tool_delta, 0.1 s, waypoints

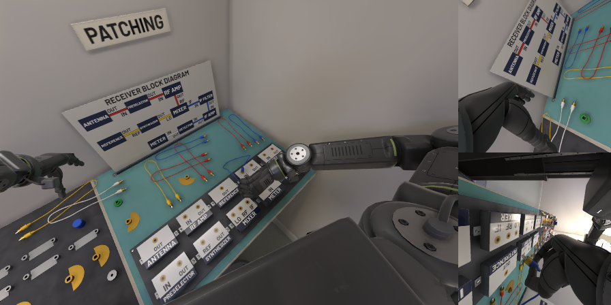R 40 496 259, -68 63 37, -48 1 -88, 1, tips 15 29 89, 15 47 91, 5 38 52, -8 36 47, -18 35 43. L -436 402 233, -17 99 -2, 11 0 -99, 81, tips 13 10 103, 18 -89 104, 3 -90 105, -11 -90 102, -24 -88 86. Base. Head -22 51. Camera 1454, 0 78 63, 100 0 0

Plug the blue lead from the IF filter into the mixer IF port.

R522512505493493495499t502512495i504486491m500499501r500499500l500500500 L500499501500500500500 B499499499
